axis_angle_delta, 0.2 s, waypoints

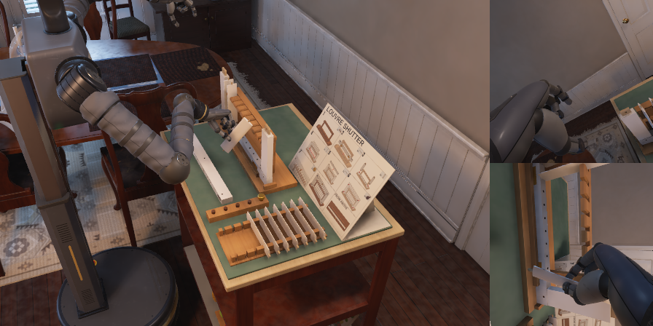R 530 -128 197, 37 -51 -78, 82 57 1, 0, tips 15 39 124, 16 55 125, 7 45 63, -10 42 56, -22 42 51. L 518 285 493, 35 2 -94, -94 -5 -35, 43, tips 15 -7 124, 15 -86 125, 6 -43 74, -10 -40 66, -22 -39 59. Base. Camera 47 -1435 1191, 30 72 -63, 92 -39 -1

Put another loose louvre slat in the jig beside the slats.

right position: 0.3 3.9 -0.1; rotation: -0.62 -0.53 0.58 9.6; thumb: 0.1 1.3 -0.5; index: 0.2 -1.2 -0.4; middle: 0.0 0.0 0.0; ring: 0.0 0.0 0.0; little: 0.1 -0.1 0.1
left position: 0.0 0.0 0.0; gripper: 4.3; thumb: 0.0 0.0 0.0; index: 0.0 0.0 0.0; middle: 0.0 0.0 0.0; ring: 0.0 0.0 0.0; little: 0.0 0.0 0.0
base: 0.0 0.0 0.0
